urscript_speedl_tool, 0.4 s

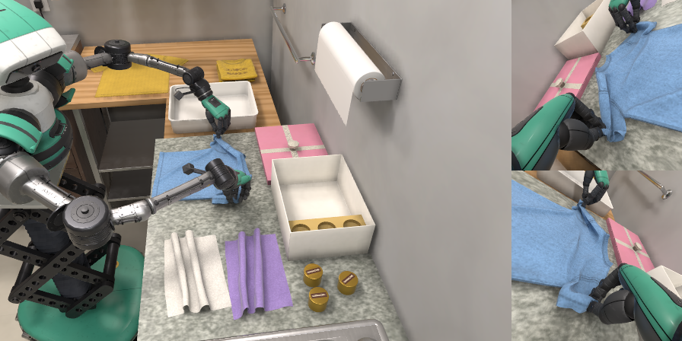R -69 861 905, 1 100 4, 31 -4 95, 0, tips 16 39 125, 22 53 126, 9 53 126, -13 47 122, -27 49 110. L -135 846 1232, 2 100 -2, -82 3 57, 0, tips 14 -48 123, 22 -54 127, 4 -45 124, -12 -47 122, -27 -49 109. Base. Camera 890, 0 64 77, 100 0 0

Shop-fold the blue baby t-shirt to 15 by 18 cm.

speedl(in_tool([-0.009, -0.010, -0.001, 0.00, 0.00, 0.05]), a=5) # right
rq_move(255) # right
set_thumb([0.000, 0.000, 0.000]) # right
set_index([0.000, 0.000, 0.000]) # right
set_middle([0.000, 0.000, 0.000]) # right
set_ring([0.000, 0.000, 0.000]) # right
set_little([0.000, 0.000, 0.000]) # right
speedl(in_tool([-0.026, 0.004, 0.003, 0.01, 0.01, 0.23]), a=5) # left
rq_move(255) # left
set_thumb([0.000, 0.000, 0.000]) # left
set_index([0.000, 0.000, 0.000]) # left
set_middle([0.000, 0.000, 0.000]) # left
set_ring([0.000, 0.000, 0.000]) # left
set_little([0.000, 0.000, 0.000]) # left
set_base([0.000, 0.000, 0.000])
